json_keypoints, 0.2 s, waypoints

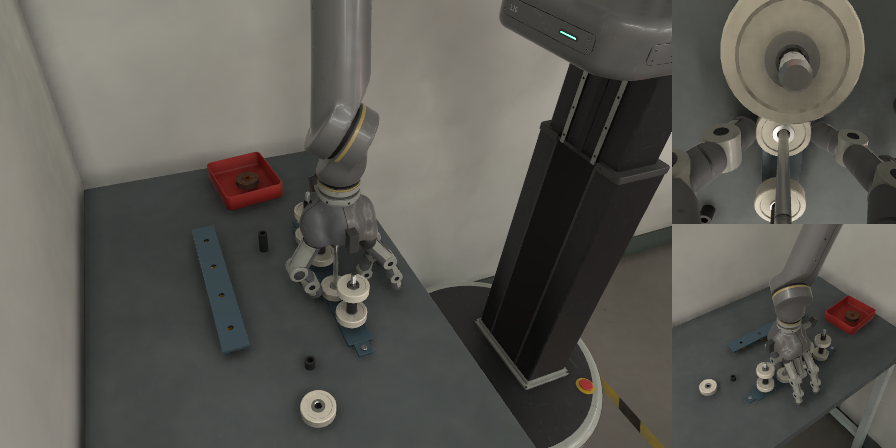R 506 100 28, 0 0 -100, -100 0 0, 44, tips 0 -35 175, 30 95 176, 0 32 177, -30 95 176. Base. Camera 725 641 629, -29 -72 -63, -94 35 2
{"arm": {"points": [505.7, 100.6, 148.3, 537.6, 100.2, 28.4, 474.0, 100.4, 28.3], "thumb": [0.0, -34.9, 175.3], "index": [30.3, 95.2, 175.5], "middle": [0.0, 32.0, 177.4], "ring": [-30.3, 94.5, 175.8]}, "base": [0.0, 0.0, 0.000]}

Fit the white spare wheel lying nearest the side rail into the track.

{"arm": {"points": [505.7, 100.7, 149.2, 540.0, 100.2, 29.3, 471.7, 100.5, 29.2], "thumb": [0.0, -37.9, 175.3], "index": [30.3, 95.3, 175.4], "middle": [0.0, 35.0, 177.4], "ring": [-30.3, 94.6, 175.7]}, "base": [-0.1, 0.0, 0.000]}
